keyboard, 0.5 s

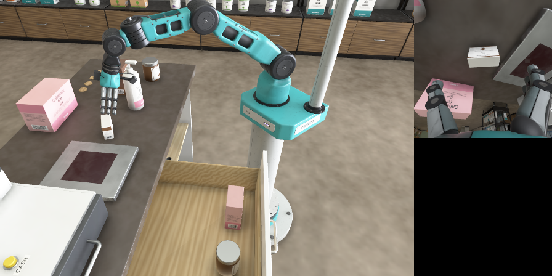R -370 588 904, -29 95 -9, 30 0 -95, 106, tips 0 -75 115, 19 74 116, 0 74 116, -19 74 116. Camera 987, 0 65 76, 100 0 0

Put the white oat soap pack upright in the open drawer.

> a6 f31 s2 thumb 0 5 4 index 0 -2 2 middle 0 -2 2 ring 0 -2 2
